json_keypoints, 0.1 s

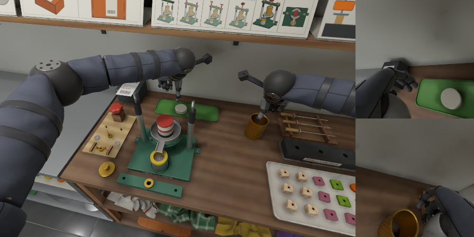R 612 -255 120, 0 0 -100, 81 -58 -1, 37, tips 15 11 113, 15 82 114, 6 43 74, -10 40 66, -22 39 59. L 677 91 136, 0 0 -100, -83 -55 0, 64, tips 15 -7 124, 24 -87 125, 6 -87 125, -10 -40 66, -21 -39 59. Base. Camera 129 8 572, 68 8 -73, 11 -99 0
{"right": {"points": [612.4, -255.9, 239.7, 588.8, -238.9, 119.8, 635.2, -272.0, 119.5], "thumb": [15.3, 10.8, 113.3], "index": [15.4, 82.3, 114.3], "middle": [6.0, 43.4, 74.0], "ring": [-9.5, 40.3, 65.7], "little": [-21.6, 39.0, 59.4]}, "left": {"points": [676.9, 90.4, 256.3, 641.7, 67.3, 136.2, 712.1, 114.1, 136.3], "thumb": [15.3, -7.2, 124.4], "index": [23.9, -86.7, 125.5], "middle": [6.3, -86.8, 125.1], "ring": [-10.2, -39.9, 66.0], "little": [-21.1, -38.9, 59.5]}, "base": [0.0, 0.0, 0.000]}

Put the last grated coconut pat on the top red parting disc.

{"right": {"points": [612.8, -255.7, 239.2, 589.2, -238.8, 119.3, 635.7, -272.0, 119.1], "thumb": [15.5, 11.4, 113.6], "index": [15.4, 82.6, 114.7], "middle": [6.0, 43.4, 74.1], "ring": [-9.5, 40.3, 65.0], "little": [-21.3, 39.1, 58.9]}, "left": {"points": [701.5, 64.4, 222.8, 669.6, 36.7, 102.6, 734.3, 92.7, 103.0], "thumb": [15.3, -6.6, 124.4], "index": [23.8, -86.5, 125.5], "middle": [6.3, -87.0, 125.1], "ring": [-10.3, -39.9, 65.9], "little": [-20.8, -38.8, 59.5]}}
